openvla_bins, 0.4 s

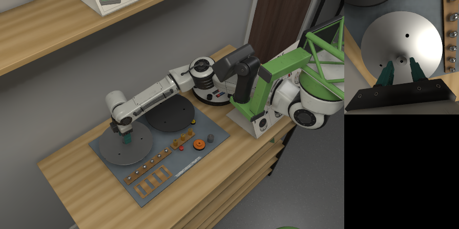R -206 97 1282, 1 63 77, 56 64 -53, 44. Base. Camera 1120, -1 -63 -77

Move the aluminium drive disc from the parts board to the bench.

128 131 132 128 128 128 119 128 128 128
